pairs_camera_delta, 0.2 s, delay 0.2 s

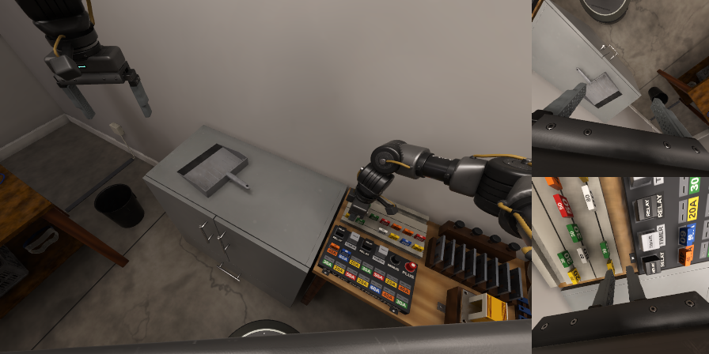R 308 133 815, -1 62 78, -51 67 -54, 21. L -314 -140 488, 0 62 79, -100 4 -3, 110. Base. Camera 806, 0 -62 -79

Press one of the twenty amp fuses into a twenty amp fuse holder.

R: position x=+6 y=-5 z=+27 rotation rx=+0.2 ry=+0.1 rz=-0.1 | L: position x=+0 y=+0 z=-1 | base forward=+0 left=+0 turn_left=+0.0
